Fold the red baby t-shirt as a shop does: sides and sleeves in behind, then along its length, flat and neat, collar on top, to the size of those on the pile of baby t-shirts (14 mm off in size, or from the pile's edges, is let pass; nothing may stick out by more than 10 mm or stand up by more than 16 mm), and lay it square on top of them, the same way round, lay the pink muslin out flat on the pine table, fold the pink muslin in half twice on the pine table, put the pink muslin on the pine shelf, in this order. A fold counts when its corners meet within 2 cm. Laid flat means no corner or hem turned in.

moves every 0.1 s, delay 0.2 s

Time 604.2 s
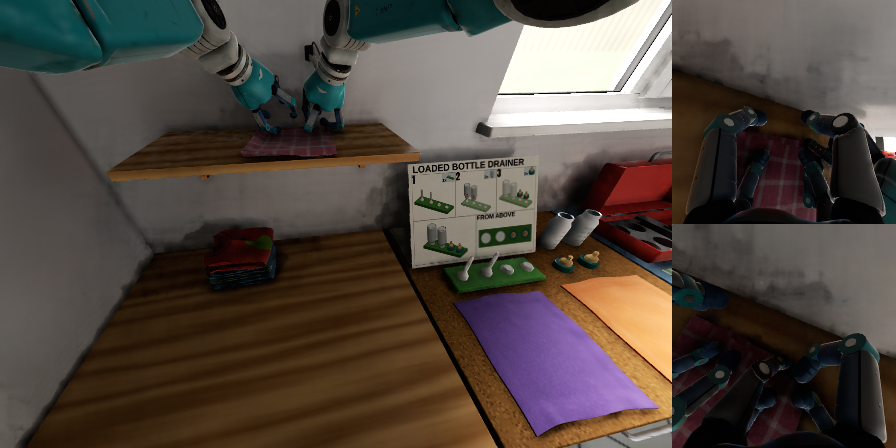C537 R485532393463582544589545491006t500500623i520500591m500519591r481500591e540479307 L466525390529567568515426566053t500533624i533500623m500467623r467500624e445486281 E489537

hold
R500500498 L500500499
R501501498
R501501499 L500500499
L500500498
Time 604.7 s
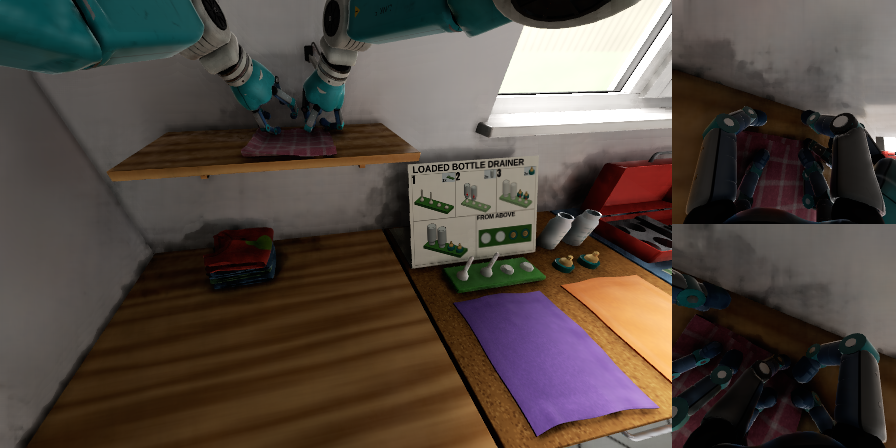C537 R485532393463582544589545491006t500500623i520500591m500519591r481500591e540479307 L466526390529567568516426566053t500533624i533500623m500467623r467500624e444486282 E489537

hold
R500499498
hold
hold
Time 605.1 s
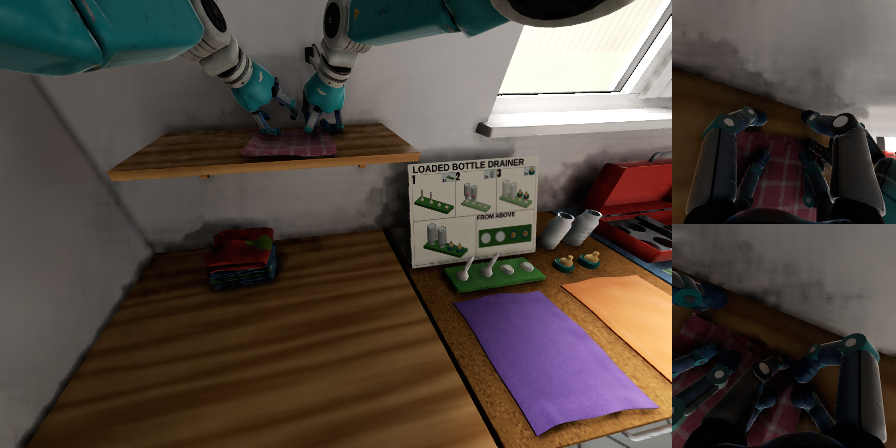C537 R485532393463582544589545491006t500500623i520500591m500519591r481500591e539479306 L466526390529567568515426566053t500533624i533500623m500467623r467500624e444486282 E489537

hold
hold
R501500499
Rt500500501e490496496
R500501498
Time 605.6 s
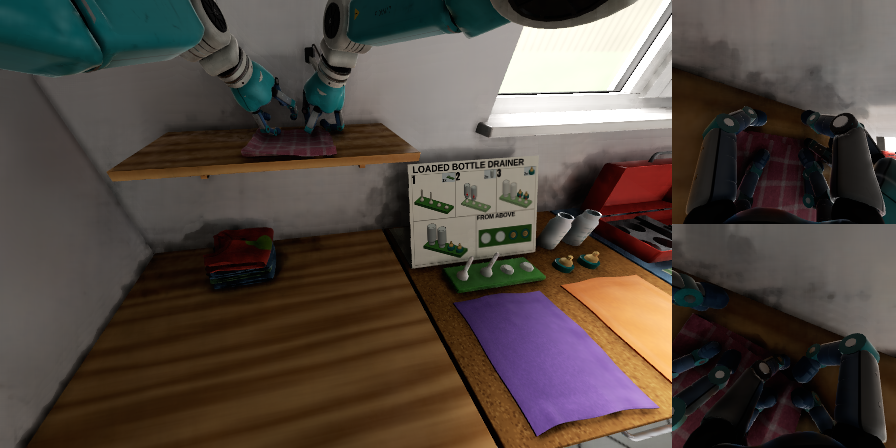C537 R485533393463582544589545491006t500500623i520500591m500519591r481500591e539479307 L466526390529567568515426566053t500533624i533500623m500467623r467500624e444486281 E489537

R500501498
Rt500499500 L499499499
L498499500
L497499499
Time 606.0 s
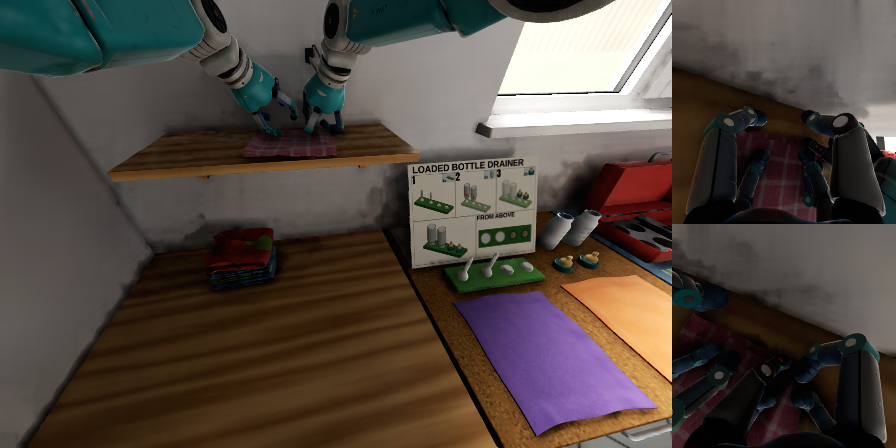C537 R485533394462582544589545491005t500501623i520500591m500519591r481500591e537478306 L466526390529567568515426566053t500533624i533500623m500467623r467500624e444486282 E489537

L496498499
L497500499
L497498500
hold
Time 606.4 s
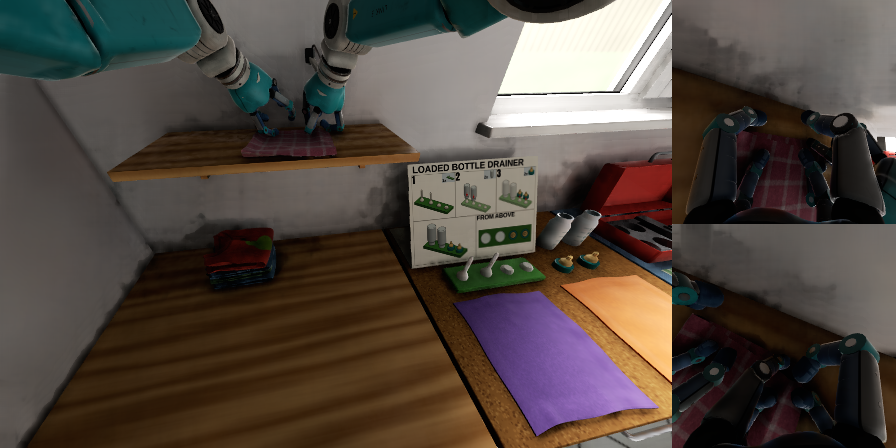C537 R485533394463582544589545491006t500500623i520500591m500519591r481500591e537478306 L465527390529567568516426566053t500533624i533500623m500467623r467500624e444487281 E489537

hold
hold
L501499499
L501500499
L501501499
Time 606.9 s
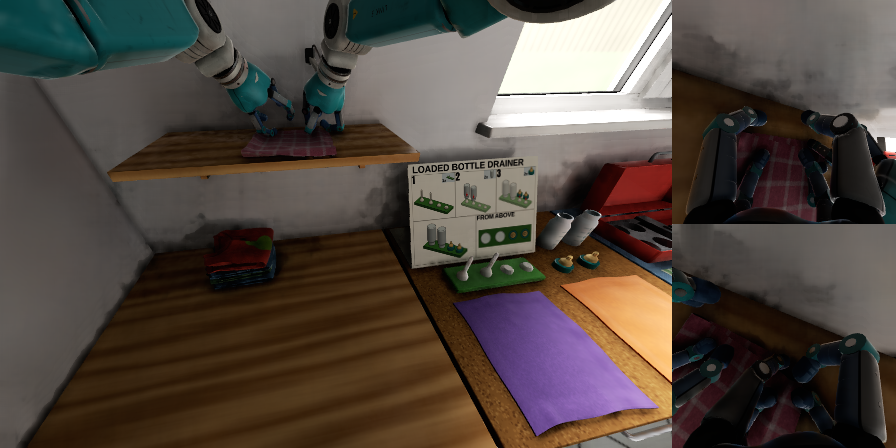C537 R485533394463582544589545491006t500500623i520500591m500519591r481500591e537478306 L464526390529567568515426566053t500533624i533500623m500467623r467500624e443487282 E489537

hold
L499499499
L497499499m500499501
L496500499
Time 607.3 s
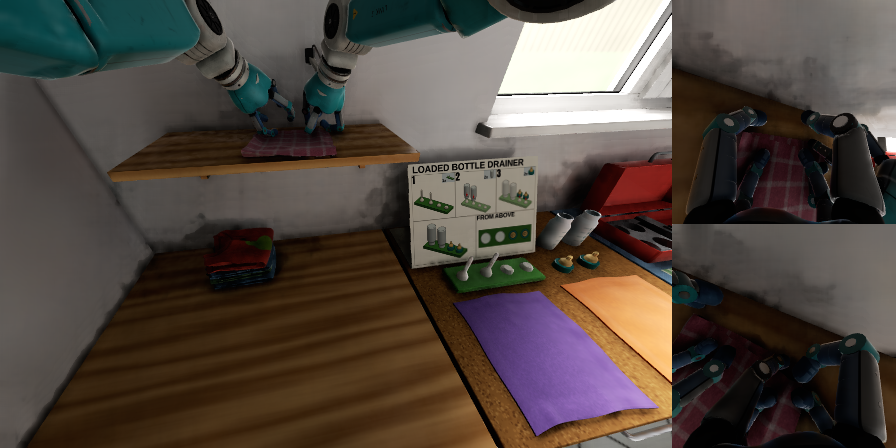C537 R485533394463582544589545491006t500500623i520500591m500519591r481500591e537478306 L464527390529567568516426566052t500533624i533500623m500468623r467500624e443487282 E489537

L496499499
hold
hold
Lm500498500
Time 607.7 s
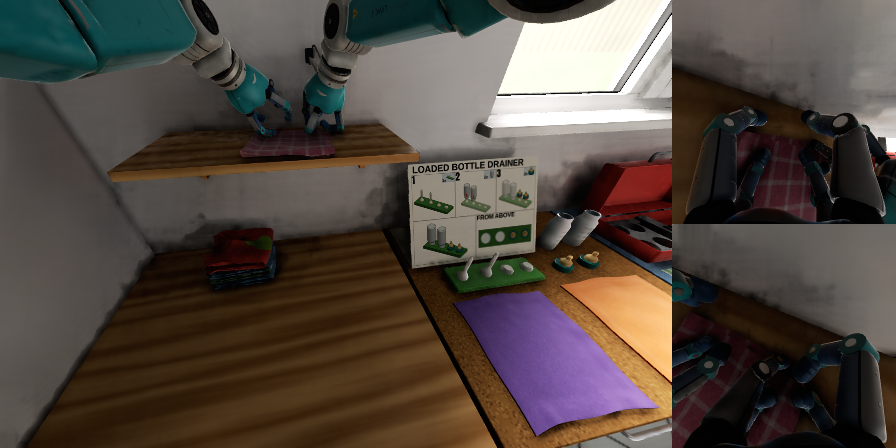C537 R485533394463582544589545491006t500500623i520500591m500519591r481500591e537478306 L463527390529567568515426566052t500533624i533500623m500468623r467500624e443488281 E489537

hold
Lm500497500
Lm500497501
L499500499
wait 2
Lm500496501
hold
Lm500495500
hold
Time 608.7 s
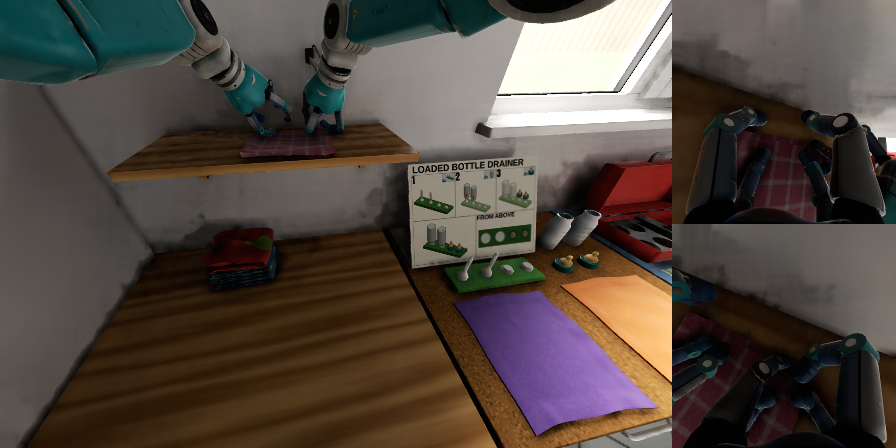C537 R485533394463582544589545491006t500500623i520500591m500519591r481500591e537478306 L463527390529567568515426566052t500533624i533500623m500468623r467500624e443488281 E489537

L498499500
L497499500
L496499500m500495501
Lm500495501
Rt500501500 L497500500
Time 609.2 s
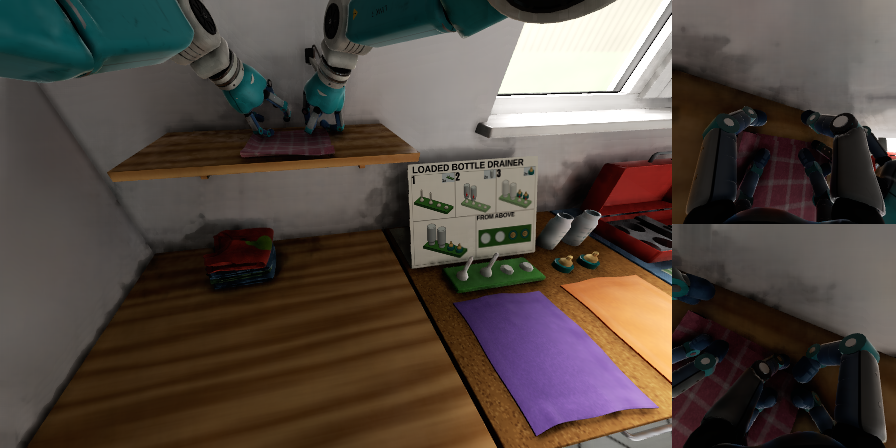C537 R485533394463582544589545491006t500500623i520500591m500519591r481500591e537478306 L462527390529567568515426566052t500533624i533500623m500468623r467500624e442487282 E489537

Lm500494501
hold
hold
hold
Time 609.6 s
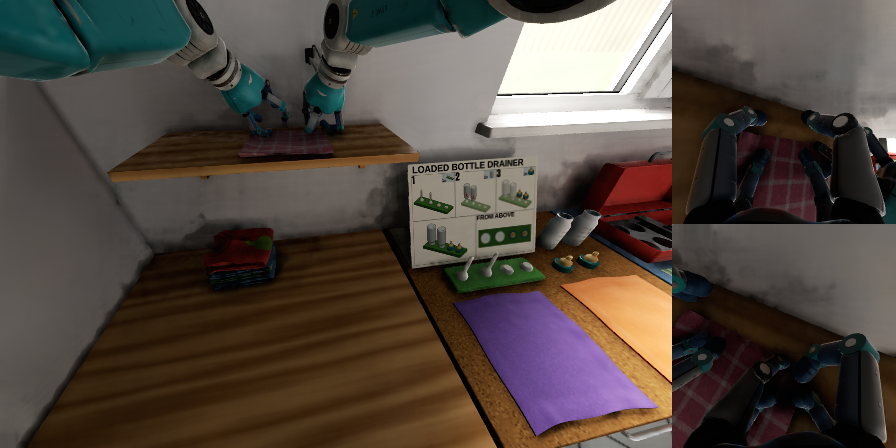C537 R485533394463582544589545491006t500500624i520500591m500519591r481500591e537478306 L461527390529567568515426566052t500533624i533500623m500468623r467500624e442487282 E489537

hold
L499497499
L499496499m500493502
L498496499
L495497499m500496501
Rt500500499 L492498499
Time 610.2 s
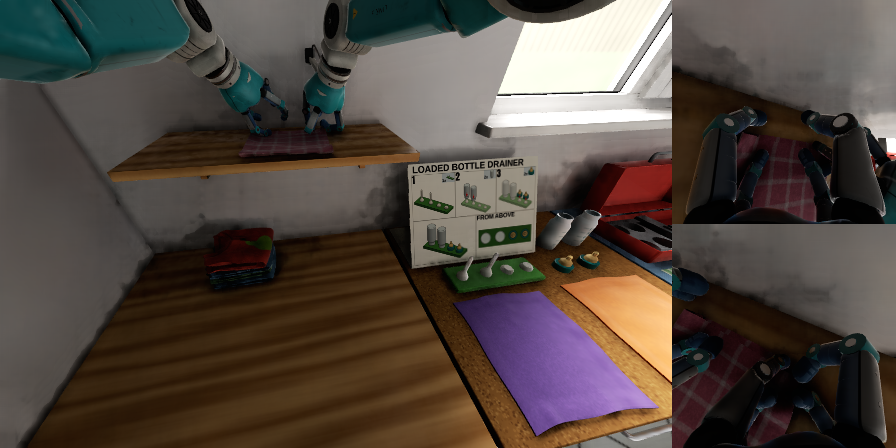C537 R485533394463582544589545491006t500500623i520500591m500519591r481500591e537478306 L461526390529567568515426566055t500533624i533500623m500465624r467500624e442488281 E489537

L491499500m500499500
L491499499
L492499498m500499500
L494500498m500500499
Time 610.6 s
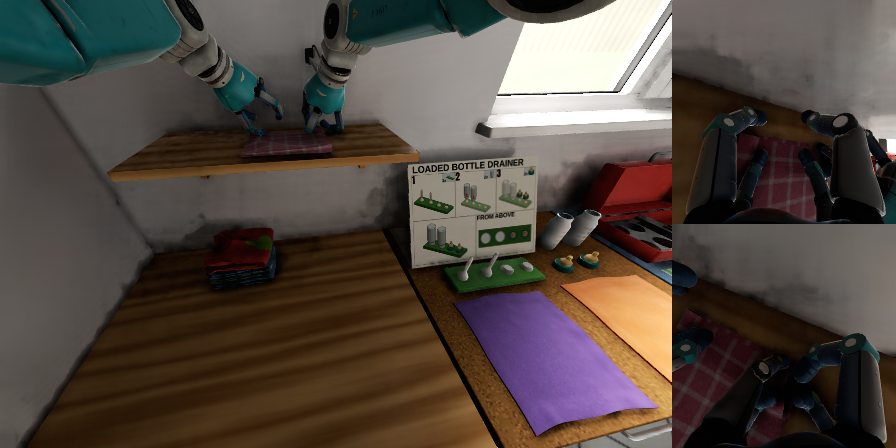C537 R485533394463582544589545491006t500500623i520500591m500519591r481500591e537478306 L457526390529567568515426566056t500533624i533500623m500464624r467500624e441489281 E489537

L496500499
Lm500500499
Rt500501500 Lm500499500
L500496499
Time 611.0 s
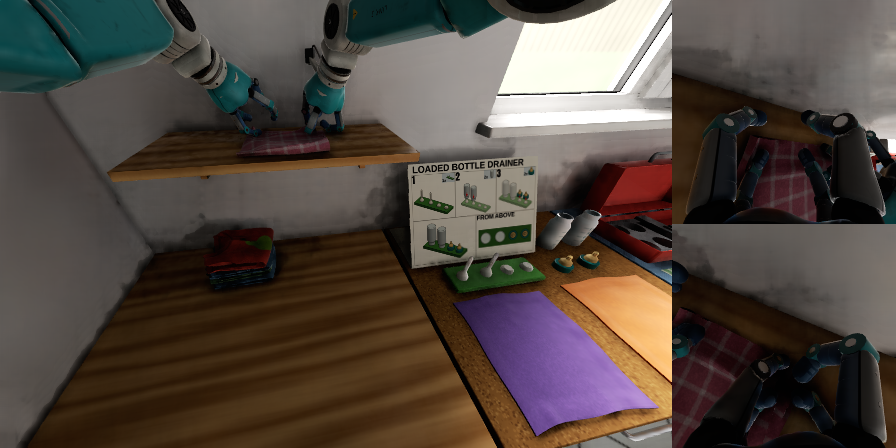C537 R485533394463582544589545491006t500500623i520500591m500519591r481500591e537478306 L455527390529567568515426566054t500533624i533500623m500466623r467500624e440490281 E489537

L499492499m500500501
L497488497
L492485496m500501500
L485486492
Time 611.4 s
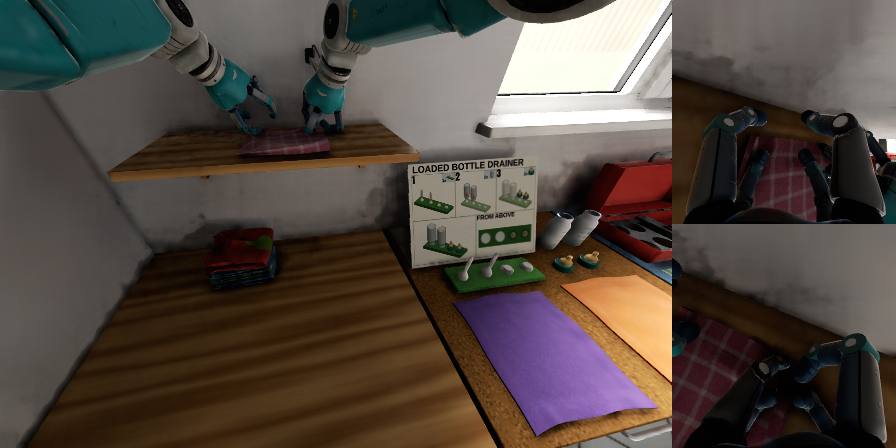C537 R485533394463582544589545491006t500500623i520500591m500519591r481500591e537478306 L455525390529567568516426566055t500533624i533500623m500465623r467500624e440491281 E489537

L480488489
L481492489m500501500
Rt500500501 L486495491
L492498495
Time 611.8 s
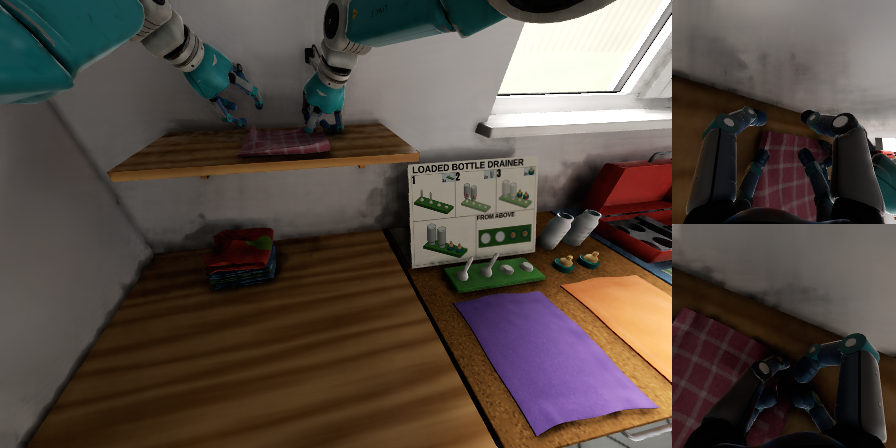C537 R485533394463582544589545491006t500500623i520500591m500519591r481500591e537478306 L448520386529567568515426566054t500533624i533500623m500466623r467500624e439496279 E489537

L498498498
hold
Rt500499500
hold
R500498499
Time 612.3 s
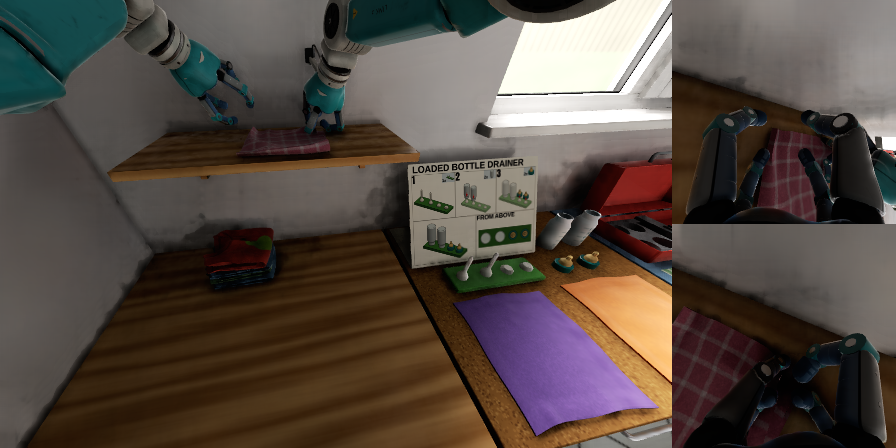C537 R485533394463582544589545491006t500500623i520500591m500519591r481500591e537478306 L445519384529567568515426566053t500533624i533500623m500467623r467500624e437499278 E489537

R501496499e508502505
R504493499e518506508
R508493499e524506509
R511490499
R513490498
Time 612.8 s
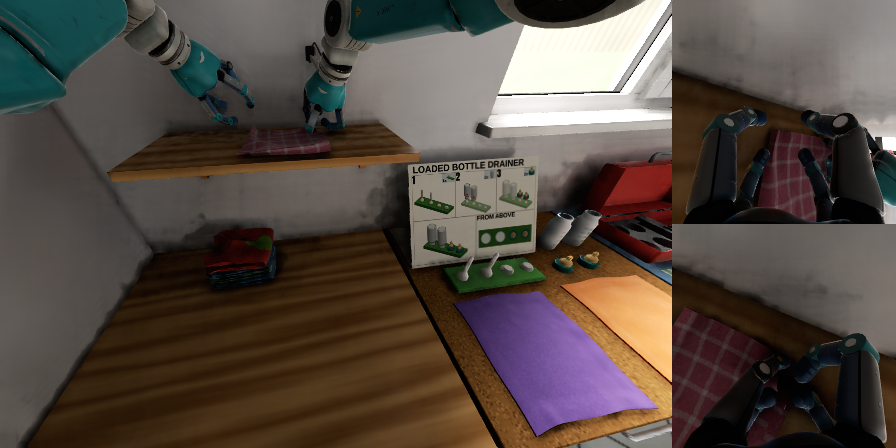C537 R486532394463582543589545491006t500500623i520500591m500519591r481500591e541480307 L445519384529567568515426566053t500533624i533500623m500467623r467500624e438499278 E489537

R515485496
R516483494
R516484493
R514486493
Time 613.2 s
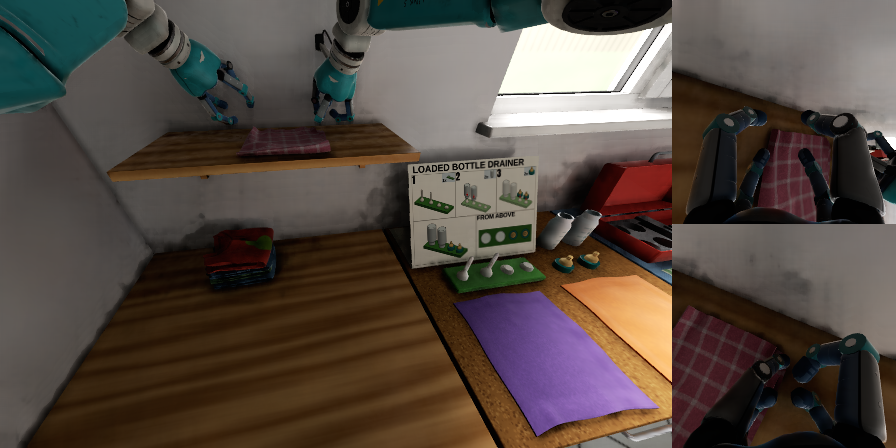C537 R492526393463582544589545491006t500500623i520500591m500519591r481500591e553481311 L445519384529567568515426566053t500533624i533500623m500467623r467500624e438499278 E489537

R508492495
hold
hold
hold
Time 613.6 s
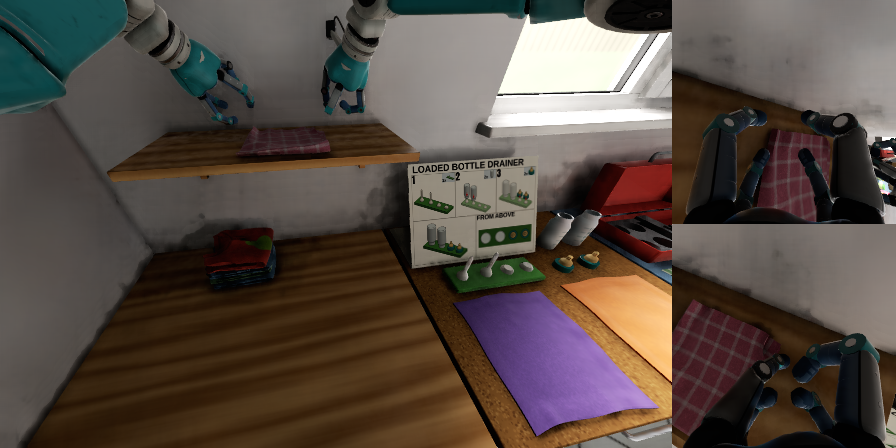C537 R496522391463582544589545491006t500500623i520500591m500519591r481500591e563481313 L445519384529567568515426566053t500533624i533500623m500467623r467500624e437499278 E489537

hold
R500497499
hold
hold
hold
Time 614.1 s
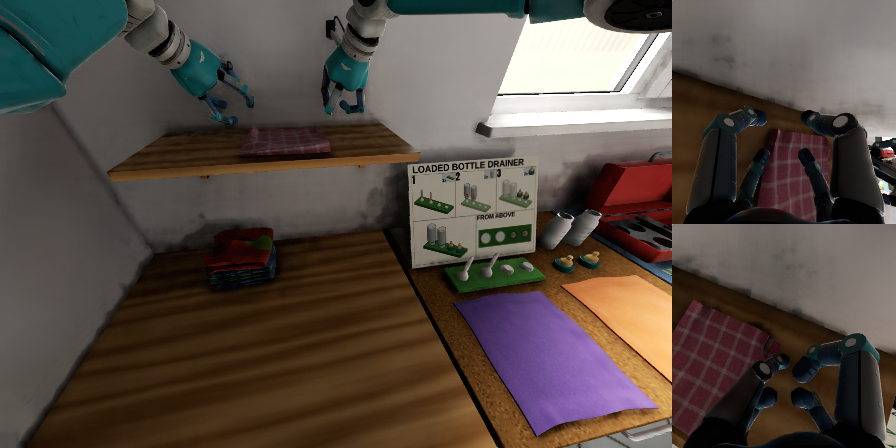C537 R496522391463582544589545491006t500500623i520500591m500519591r481500591e563481313 L445519384529567568515426566053t500533624i533500623m500467623r467500624e437499278 E489537

R496500497
R491503495
R486505493
R483506493
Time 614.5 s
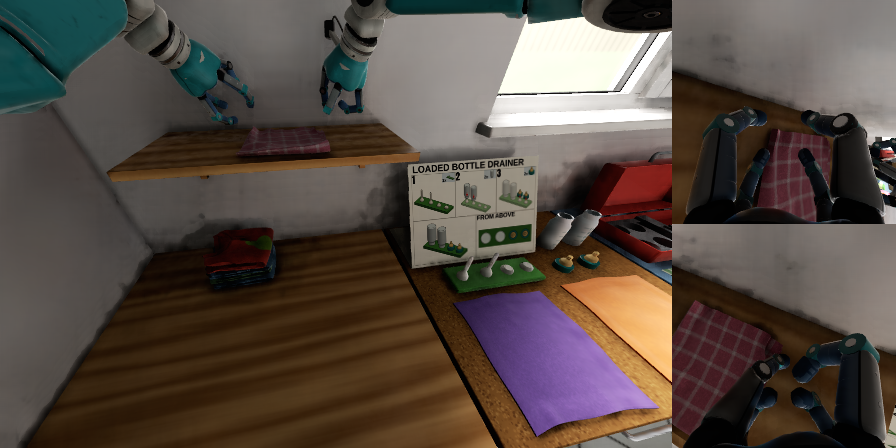C537 R495523391463582544589545491006t500500623i520500591m500519591r481500591e563481313 L445519384529567568515426566053t500533624i533500623m500467623r467500624e437499278 E489537

R480507492
R480507493
R482507494
R486506495500500500500
